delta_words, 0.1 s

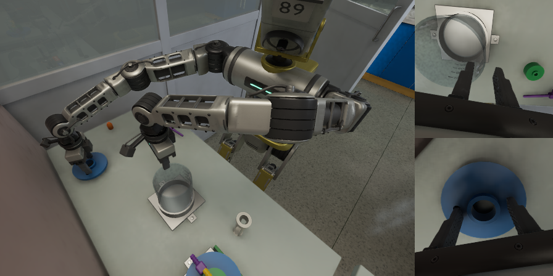R -445 651 420, 0 100 0, -33 0 94, 68. L -118 497 334, 1 100 0, -57 0 82, 30. Base. Camera 684, 3 75 66, 100 -4 0

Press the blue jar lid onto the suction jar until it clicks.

R right 0 close 40 L right 0 tipaway 0 open 34 B500500500
